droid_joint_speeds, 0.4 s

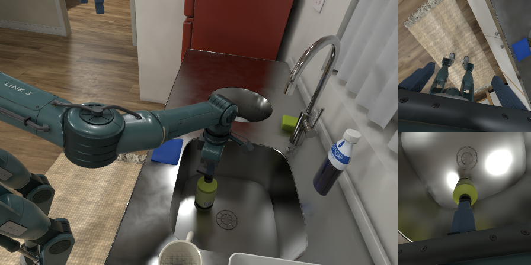R joints 67 55 -76 60 -99 80 -120, 522 -470 913, 0 0 -100, -82 -57 0, 0. L joints 117 11 -85 82 115 -102 75, 414 -7 1254, 0 0 -100, 0 -100 0, 110. Torso joints 472. Camera 139 -800 1450, 54 56 -63, 77 -63 10

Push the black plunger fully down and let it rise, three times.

[0.14, 0.11, 0.04, 0.21, 0.00, 0.19, 0.09, 1.00, 0.01, 0.03, 0.01, 0.05, 0.01, 0.01, 0.03, 0.00, 0.001]
